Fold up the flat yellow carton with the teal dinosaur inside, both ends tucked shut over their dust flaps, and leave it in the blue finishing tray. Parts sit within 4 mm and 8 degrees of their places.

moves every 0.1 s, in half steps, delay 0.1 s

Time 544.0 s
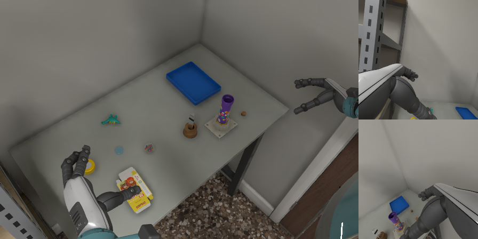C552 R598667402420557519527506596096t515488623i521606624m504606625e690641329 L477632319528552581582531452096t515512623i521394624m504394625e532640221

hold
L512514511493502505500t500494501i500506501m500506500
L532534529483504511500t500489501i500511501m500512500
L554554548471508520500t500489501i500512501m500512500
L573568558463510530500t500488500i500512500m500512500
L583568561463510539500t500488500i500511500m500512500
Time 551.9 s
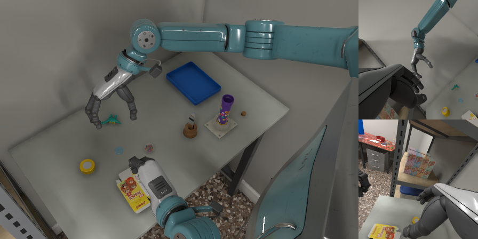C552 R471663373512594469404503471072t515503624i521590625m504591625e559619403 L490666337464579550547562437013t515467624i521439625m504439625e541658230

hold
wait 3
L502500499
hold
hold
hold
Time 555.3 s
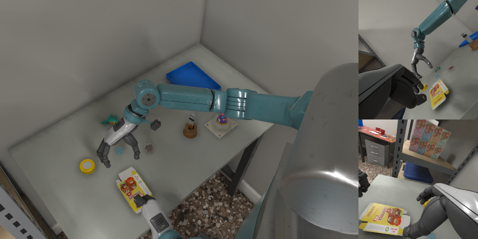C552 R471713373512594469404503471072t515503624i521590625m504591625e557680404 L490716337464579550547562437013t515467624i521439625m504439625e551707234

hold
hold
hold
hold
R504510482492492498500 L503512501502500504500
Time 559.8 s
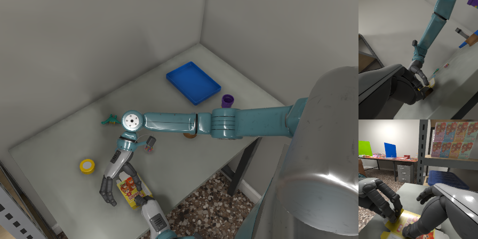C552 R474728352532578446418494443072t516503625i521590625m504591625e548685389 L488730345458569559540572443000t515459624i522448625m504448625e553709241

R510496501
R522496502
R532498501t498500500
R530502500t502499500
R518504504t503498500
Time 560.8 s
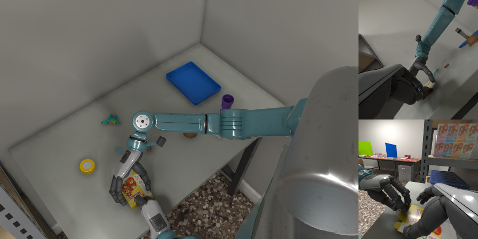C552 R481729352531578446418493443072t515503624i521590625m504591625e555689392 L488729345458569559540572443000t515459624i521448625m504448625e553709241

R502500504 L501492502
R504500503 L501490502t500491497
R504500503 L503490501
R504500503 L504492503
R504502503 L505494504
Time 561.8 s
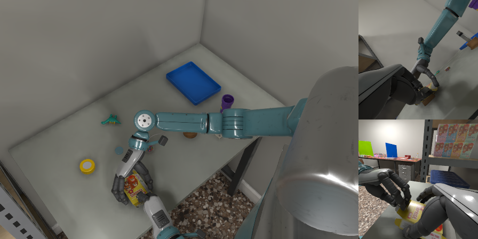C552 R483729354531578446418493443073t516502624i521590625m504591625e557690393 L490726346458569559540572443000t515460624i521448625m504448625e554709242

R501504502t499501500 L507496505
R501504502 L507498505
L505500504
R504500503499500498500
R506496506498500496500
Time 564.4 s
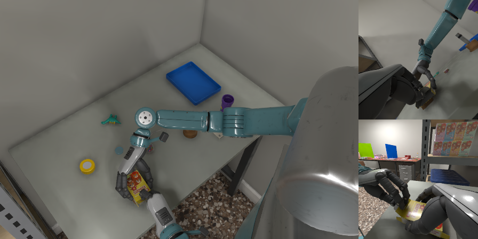C552 R485729356534576445418495443053t516513625i521581625m504581625e557689394 L491725348458569559540572443000t515459624i521448625m504448625e556708243

Lt500494498i500504498
Lt500498499i500501499m500501499
Lt500501500i500499500m500499500
Lt500501500i500499500m500498500
L500500500t500502500i500498500m500498500
Lt500502500i500498500m500497500
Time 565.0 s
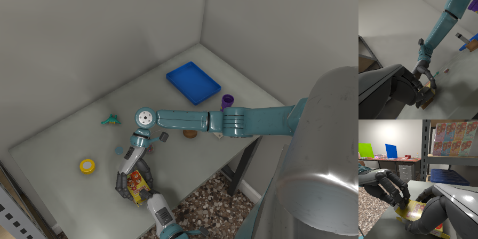C552 R485729356534576444418495443053t516513625i521581625m504581625e557689394 L491725348458569559540572443000t515461624i521447625m504446625e556708243

Lt500506500i500493500m500494500
Lt500509500i500490500m500491500
hold
Lm500495501
hold
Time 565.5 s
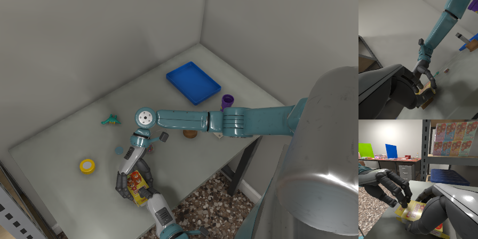C552 R485729356534576444418495443053t515513625i522581625m504581625e557689394 L491725348458569559540572443017t515469624i521437625m504438624e556708243

hold
L502498499
L509486488
L517472477
L520466471
L518470474
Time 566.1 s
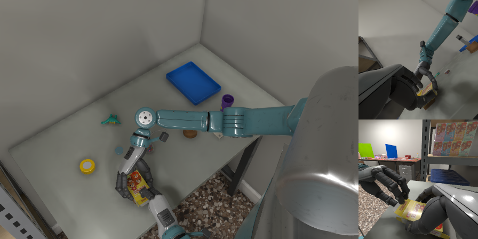C552 R485729356534576444418495443053t515513625i522581625m504581625e557689394 L493722345458569559540572443020t515471624i521436625m504436625e558708240

L512482484
hold
hold
hold
Lt508508501i500487501m500509500
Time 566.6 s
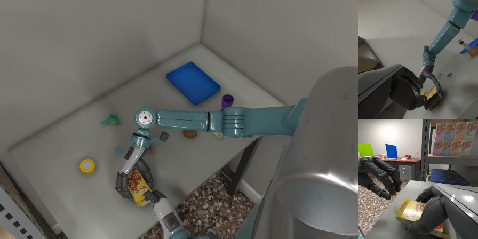C552 R485729356534576444418495443053t515513625i522581625m504581625e557689394 L496718341458569559540572443020t515471624i521436625m504436625e560707236

Li500480502
Li500480501
Li500480499
Li501480498
Li501480496
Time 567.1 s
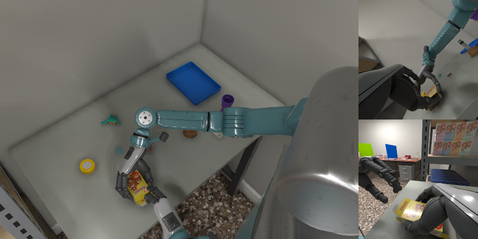C552 R485729356534576444418495443053t515513625i522581625m504581625e557689394 L496718342458569559540572443037t523479625i521409626m504444625e560707236

Li501481494
Li501481493
Li501484493
Li501488494
hold
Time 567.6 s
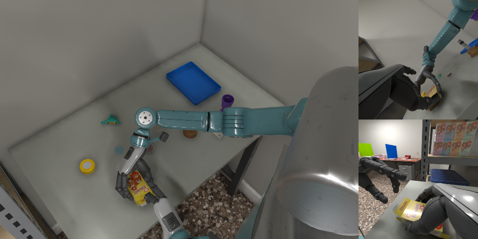C552 R485729356534576444418495443053t515513625i522581625m504581625e557689394 L496718342458569559540572443052t523479625i523380617m504444625e560707236

hold
R500482500 L493494495504498491500
R498464501499500498500 L486486492511496478500
R491450500497506499500 L479480487515494469500
R485448497495514498500 L475478484519492464500
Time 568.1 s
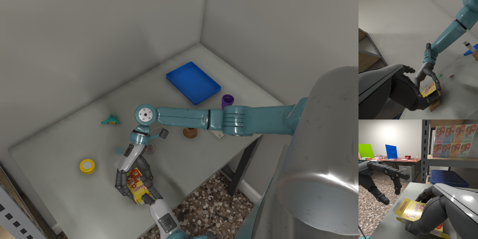C552 R484724356534575444418495443053t515513625i522581625m504581625e557689395 L494716340465570562548570448054t523479625i523375614m504444625e559707236

R478456494493520499500 L472476483520490462500
R472464495492524498500 L472476483521490459500
R470468496491526496500 L474476482521490459500
R469470494492528498500 L474476482521490459500
R471470493492528498500 L474476482521490459500e477504496
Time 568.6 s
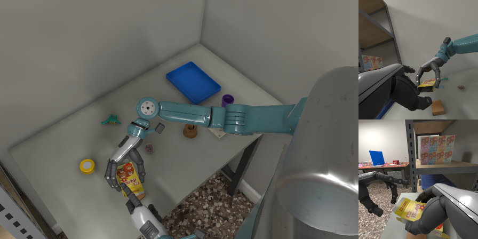C552 R477713354523571433408494462053t515513625i522581625m504581625e558689395 L488709336484567572576555465054t523479625i523375614m504444625e556708236

R471470493490528499500 L472476483521490459500e463504486
R470470491490526499500 L472478481522490461500e458504482
R471470493492526498500e503502501 L474478482522490461500e460502481
R469470494492528498500e503500501 L474478482519490460500e459500479
R469470494492528498500 L474478482521490459500e465498487
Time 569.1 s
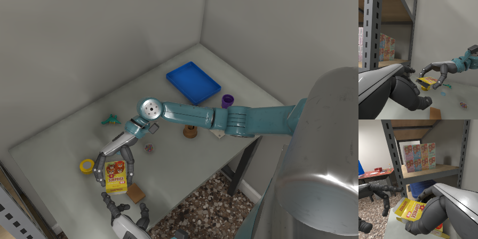C552 R468704352506565424401494487053t515513625i522581625m504581625e559690395 L481702332501554584594528481054t523479625i523375614m504444625e547709233

R473474492492526498500 L474478482521490459500
R477474495492522498500 L474478482521490459500
R481478494493518499500 L475478484522490461500e477498496
R484484495496514500500 L477480483522490461500e474496489
R491492496497508499500 L476480481521490459500e482500501
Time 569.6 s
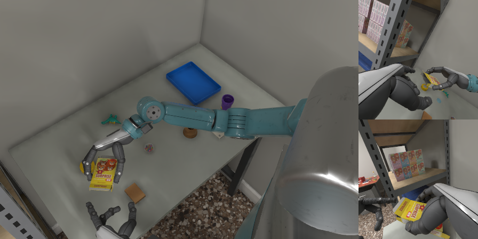C552 R461697350491559420400496508053t515513625i522581625m504581625e559691393 L475696328510534593599493492054t523479625i523375614m504444625e540709231

L475480484521492459500e490502515
R501500502 L477482492520492462500e487502514
L482484501517492465500e478500505
L491494521511494478500e481502515
L501504538e486502524
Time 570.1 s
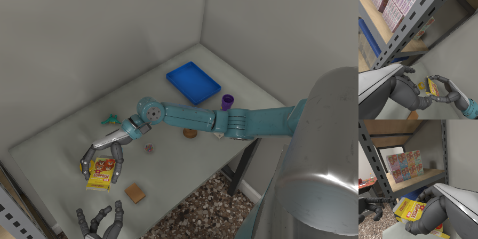C552 R461697350490559420401496510053t515513625i522581625m504581625e559691393 L469690326511513599591460495054t523479625i523375614m504444625e535709233

Rt502511499i499492500 L504506532e491502516
L501502511500500500500
L500500500
hold
hold
L503506514500498500500e500500504
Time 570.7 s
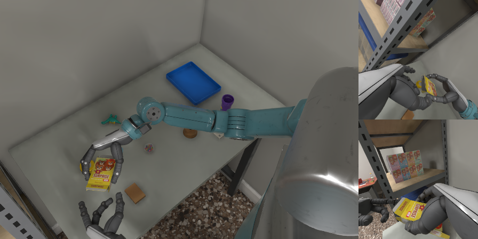C552 R461697350490559420401496510053t516513625i521581626m504581625e559691393 L470691331510512599591458496054t523479625i523375614m504444625e533709236

L506510528502496499500e498500508
L505508529e493500508
L503506521e489500506
Rt500510499i499492499m501498501 L497504515e486500503
L493504513e483498502
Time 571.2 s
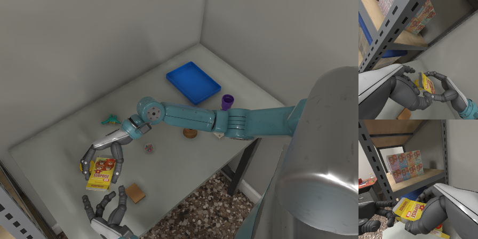C552 R461697350490559420401496510053t516513625i521581626m504581625e559691393 L471693336509511599591458497054t523479625i523375614m504444625e532709237

L490502510e485498501
L487500505e485498501
L485500501e488498502
L484498500e488498502
L485498501e488498502
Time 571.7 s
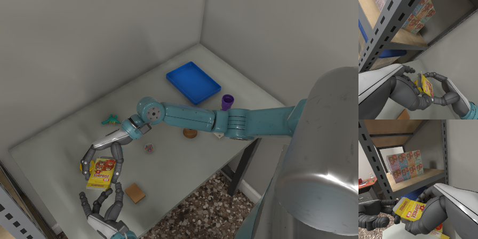C552 R461697350490559420401496510053t516513625i520581626m505581626e559691393 L468693338509512599591458497054t523479625i523375614m504445625e528708238

L487498501e489498501
Le493498499
L497500499
hold
hold
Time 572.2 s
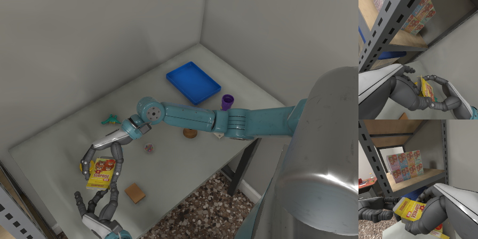C552 R461697350490559420401496510053t516513625i520581626m505581626e559691393 L465693338509512599591458497054t523479625i523375614m504445625e525708238

hold
Li498512507
Li498518509
Li499519509
Li500513505
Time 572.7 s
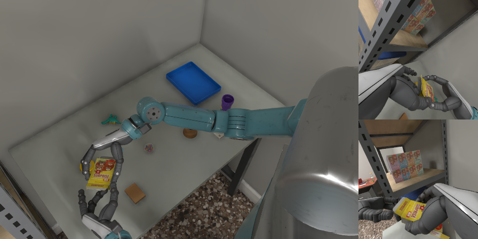C552 R461697350490559420401496510053t516513625i520581626m505581626e559691393 L465693338509512599591458497048t523479625i522389622m504445625e525708238

Li500509503
Rt499511499i500492499m499497499
Li500504501
Li500503500
hold
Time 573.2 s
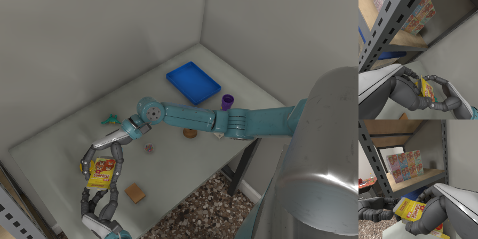C552 R461697350490559420401496510053t514513624i520581625m504581626e559691393 L465693338509512599591458497041t523479625i522400626m504445625e525708238

Li500503500
Li499505500
Li499506500
Li500505500
Lt499493500i500503500
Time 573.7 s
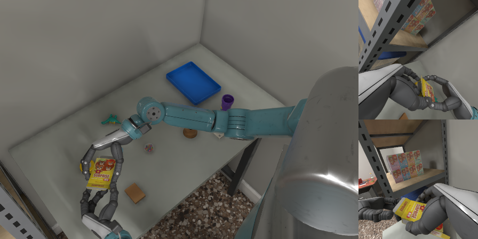C552 R461697350490559420401496510053t514513624i520581625m504581626e559691393 L465693338509512599591458497038t523479625i521407626m504445625e525708238

Lt499478498
Lt500478498
Rt502511499 Lt500482497
hold
Lt500496499
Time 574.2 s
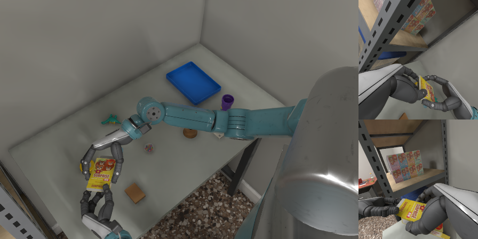C552 R461697350490559420401496510053t515513624i520581625m504581626e559691393 L465693338509512599591458497014t522456623i521409626m504445625e525708238

hold
hold
hold
hold
L501502502503500501500
L499504503506500499500
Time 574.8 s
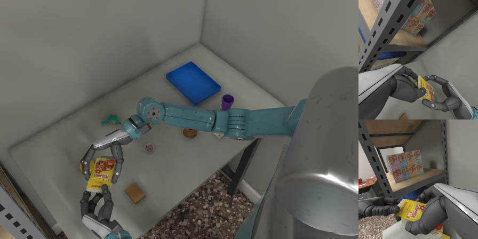C552 R461697350490559420401496510053t515513625i520581625m504581626e559691393 L465693338509511599591458497012t522454622i521409626m504445625e525708238

L500508500514500497500
L501510497520500498500
L501512497522500499500
L500512496520500498500
L500512496517500498500
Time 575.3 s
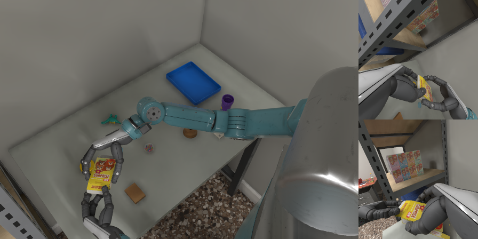C552 R461697350490559420401496510053t515513625i520581625m504581626e559691393 L465695338509496600590458490012t522454622i521409626m504445625e528708236

L498510496513500499500
L496510497509500500500
L496508497502500499500
L494508497493500499500
L489506497483500502500
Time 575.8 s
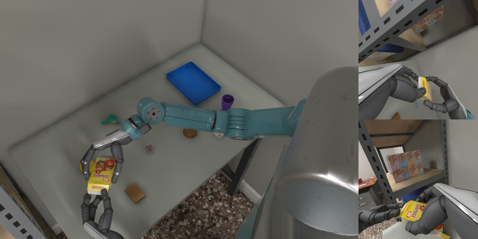C552 R461697350490559420401496510053t515513625i520581625m504581626e559691393 L464697337509489599590458487012t522454622i521409626m504445625e528708232

L486504496474500503500
L486502496467500502500
L487500498462500502500
L492500502463500504500
L496502505466500505500
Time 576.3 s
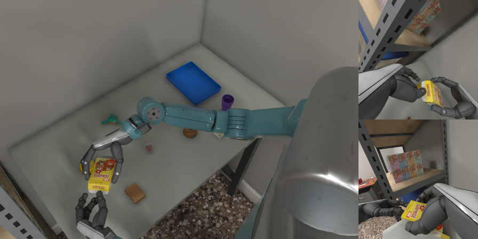C552 R461697350490559420401496510053t515513625i520581625m504581626e559691393 L461699336509516598591458499012t522454622i521409626m504445625e524707235

L498504505470500503500
Rt500511499 L501504506476500502500
L501506506480500502500
L500506504485500501500
L500506504488500500500
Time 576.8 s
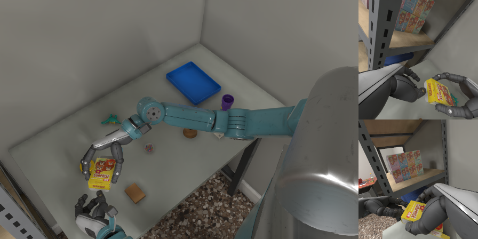C552 R461697350490559420401496510053t515513625i520581625m504581626e559691393 L461701338508539592592461509012t522454622i521409626m504445625e518706241

L501506506
L500506509
L501504511t500500499
L501500511
L502502504498500501500e493498499
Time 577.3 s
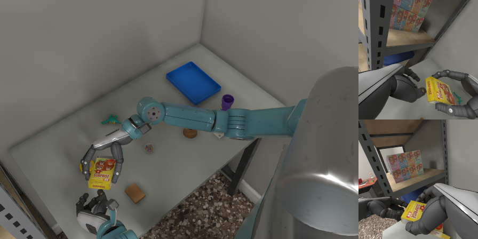C552 R461697350490559420401496510053t515513624i520581625m504581626e559691393 L461702340508542590592461510011t522453622i521409626m504445625e517706244

L500504496496500502500t501502501
L498502488496500500500
L499500485496500500500t500500501
L499498485496500500500
L499496485496500500500
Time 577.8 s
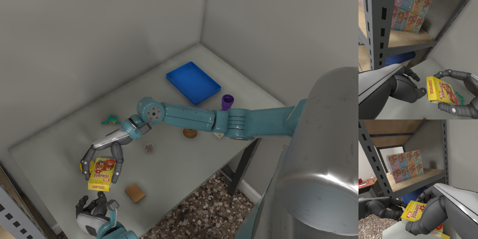C552 R461697350490559420401496510053t515513624i520581625m504581626e559691393 L461703337508545589592462511013t523455622i521409626m504445625e515706243

hold
hold
L500500500
hold
hold
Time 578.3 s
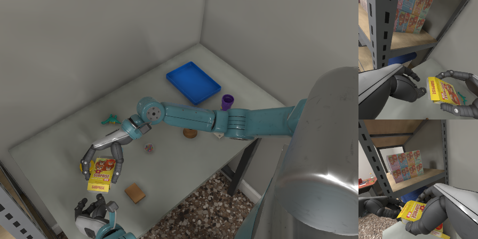C552 R461697350490559420401496510053t515513624i520581625m504581626e559691393 L461702336508547588592462512012t522454622i521409626m504445625e515705241

hold
L502494495498500501500
L501490490499498503500
L500490496
L499498503
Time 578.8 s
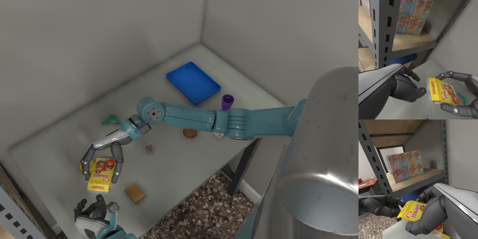C552 R461697350490559420401496510053t515513624i520581625m504581626e559691393 L461701335506547588592464513012t522454622i521409626m504445625e515705241

L499500507
L500500509
L500500509
L500500509
L501500506
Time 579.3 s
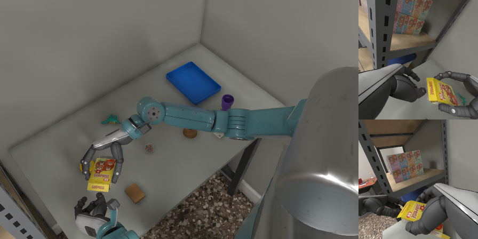C552 R461697350490559420401496510053t515513624i520581625m504581626e559691393 L461701336506547588592464513012t522454622i521409626m504445625e515705243

L501500506
L501498506
L500496504
L499498503
hold
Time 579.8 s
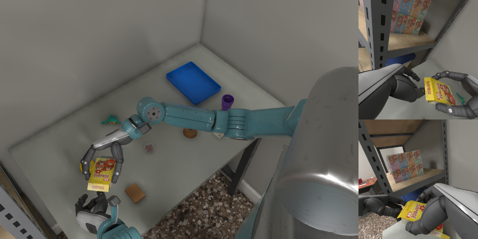C552 R461697350490559420401496510053t515513624i520581625m504581626e559691393 L461700338506547588592464513012t522454622i521409626m504445625e514705244

L501500502
L500500500t500500499
L500504496502500499500t501501499
L499508489504500500500t501501498
L500508484506500499500t500501500
